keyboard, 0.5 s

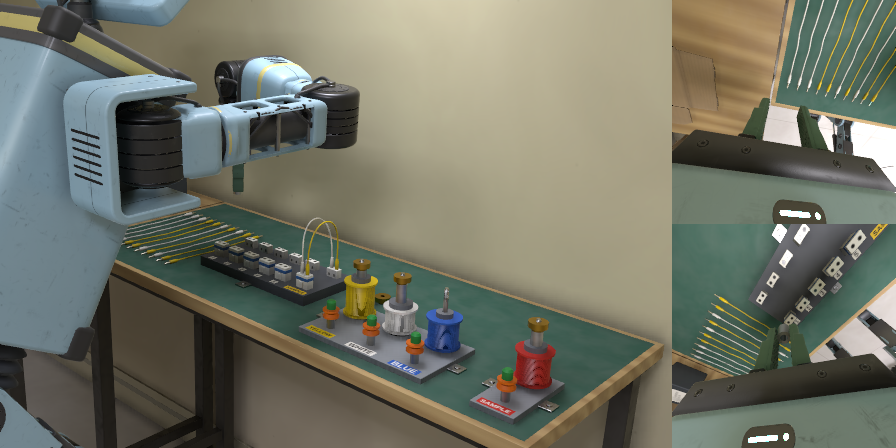R -179 438 1618, -1 100 1, 13 1 -99, 16. L -491 444 1770, -1 100 0, 73 0 -69, 39. Base. Camera 605, 1 30 95, 100 -3 0

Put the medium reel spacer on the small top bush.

R> d82 r14 s85 x16
